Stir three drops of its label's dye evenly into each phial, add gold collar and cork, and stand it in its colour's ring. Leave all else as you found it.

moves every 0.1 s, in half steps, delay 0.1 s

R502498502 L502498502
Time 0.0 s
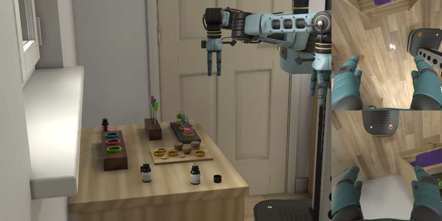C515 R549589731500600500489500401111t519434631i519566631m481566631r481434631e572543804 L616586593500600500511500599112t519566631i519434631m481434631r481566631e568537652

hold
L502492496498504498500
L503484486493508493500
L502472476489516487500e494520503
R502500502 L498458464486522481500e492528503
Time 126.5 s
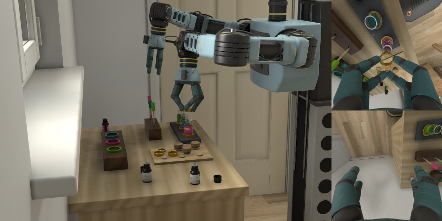C515 R486580708483599499506500400111t519434631i519566631m481566631r481434631e535545771 L514601629491597477593500464026t518521631i519479631m481494628r481507628e545544569

hold
Lt500493498
hold
hold
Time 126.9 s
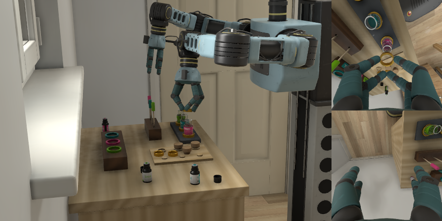C515 R486580708483599499506500400111t519434631i519566631m481566631r481434631e535545771 L514601629491597477593500464026t518521631i519479631m481493628r481508628e545544569

L502500498
hold
L502500498
hold
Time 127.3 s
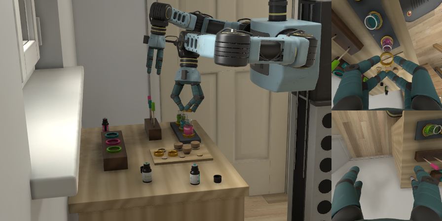C515 R486580708483599499506500400111t519434631i519566631m481566631r481434631e535545771 L514601629491597477593500464026t518521631i519479631m481493628r481508628e545545569

hold
L504518504498500500500
L507534509496500498500
L507540511
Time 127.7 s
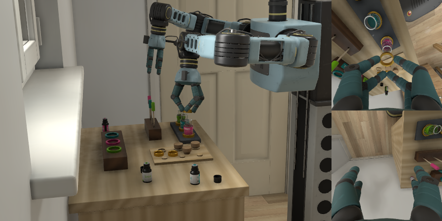C515 R486580708483599499506500400111t519434631i519566631m481566631r481434631e535545771 L514602629491597477593500464026t518521631i519479631m481493628r481508628e545545569

L505534508
L502522500
L499514494502500500500
L499508492506500497500
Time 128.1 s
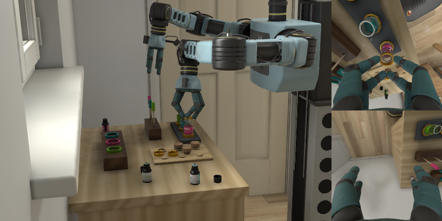C515 R486580708483599499506500400111t519434631i519566631m481566631r481434631e535545771 L515608630492597475593499464026t518521631i519479631m481493628r481508628e543548571

L499506492510500497500
L499506494512500497500
L501506494514500495500
L502508496518500494500
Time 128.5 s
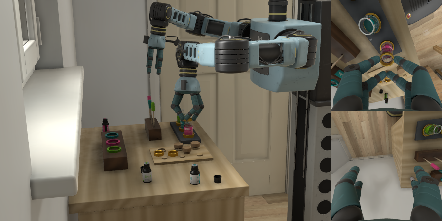C515 R486580708483599499506500400111t519434631i519566631m481566631r481434631e535545771 L514609629494598480593499464026t518521631i519479631m481493628r481508628e544549569

L502510496520500494500
L500516498518500494500
L502520498516500494500
L502516500
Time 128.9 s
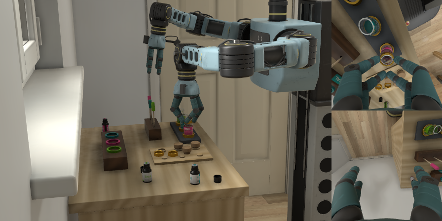C515 R486580708483599499506500400111t519434631i519566631m481566631r481434631e535545771 L514611629498600491593499464026t518521631i519479631m481493628r481508628e547551565

hold
L502502500
hold
hold
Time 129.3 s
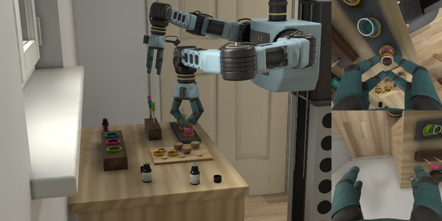C515 R486580708483599499506500400111t519434631i519566631m481566631r481434631e535545771 L514613629499600494593499464026t518521631i519479631m481493628r481508628e548553563

hold
Li500512496m500502499r500498499
Lt500496499i500507498m500501500r500499500
Lt500499500i500501500m500500501r500500501
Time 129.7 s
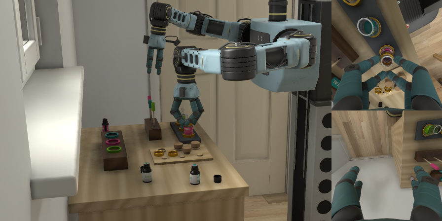C515 R486580708483599499506500400111t519434631i519566631m481566631r481434631e535545771 L514613629499600494593499464026t518521631i519479631m481493627r481507627e548553563

Lt500502500i500498500m500498500r500502500
Lt500504500i500496500m500496500r500504500
Lt500509500i500491500m500485501r500515501
Lt500509500i500491500m500483502r500517502
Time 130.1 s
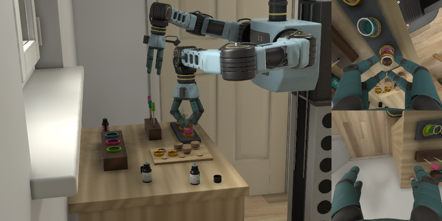C515 R486580708483599499506500400111t519434631i519566631m481566631r481434631e535545771 L514613629499600494593499464032t518524631i519476631m481490628r481510628e548553563

Lt500503500i500496500m500484502r500515502
Lm500490502r500510502
hold
Lm500497501
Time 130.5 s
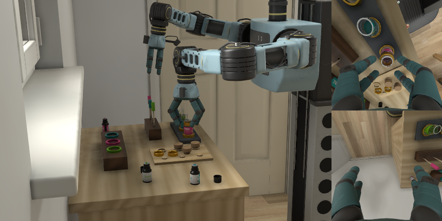C515 R486580708483599499506500400111t519434631i519566631m481566631r481434631e535545771 L514613629499600494593499464043t518529631i519470631m481473631r481527631e548553563

L502492500
L502478500500502500500r500501500
L502466498498512500500m500499500r500501500
L499462494496528500500e502476498
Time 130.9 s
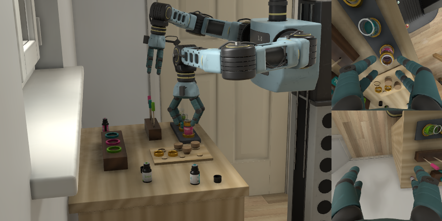C515 R486580708483599499506500400111t519434631i519566631m481566631r481434631e535545771 L514610629499600494592499462043t518529631i519471631m481472631r481528631e548552563

L497466488494544503500
L494474480492558505500
L491486475493566507500
L489496471493574509500
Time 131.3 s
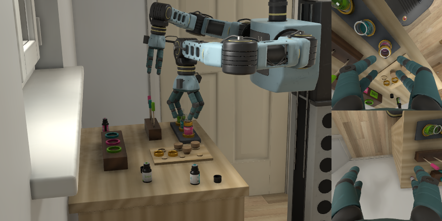C515 R486580708483599499506500400111t519434631i519566631m481566631r481434631e535545771 L513606626494599491576499436043t518529631i519471631m481471631r481529631e550549562

L489504469493578509500
L489506469493582511500
L491508469493582513500e533498469
L491508469495584515500
